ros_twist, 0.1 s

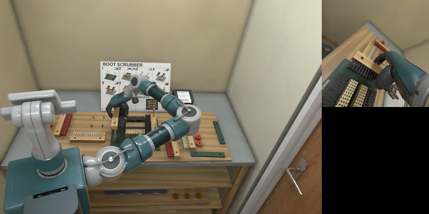R 473 -287 160, 1 0 -100, 29 96 0, 55, tips 16 11 124, 24 81 126, 7 81 125, -10 43 56, -22 41 51. Base. Camera -437 -106 996, 70 -32 -64, -36 -93 7

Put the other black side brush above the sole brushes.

twist: {linear: {x: -0.004, y: 0.002, z: -0.028}, angular: {x: 0.00, y: 0.00, z: 0.00}}
gripper: {position: 0.039}
thumb: {thumb_x: 0.000, thumb_y: 0.000, thumb_z: 0.000}
index: {index_x: 0.000, index_y: 0.000, index_z: 0.000}
middle: {middle_x: 0.000, middle_y: 0.000, middle_z: 0.000}
ring: {ring_x: 0.000, ring_y: 0.000, ring_z: 0.000}
little: {little_x: 0.000, little_y: 0.000, little_z: 0.000}
cmd_vel: {linear: {x: 0.000, y: 0.000}, angular: {z: 0.00}}
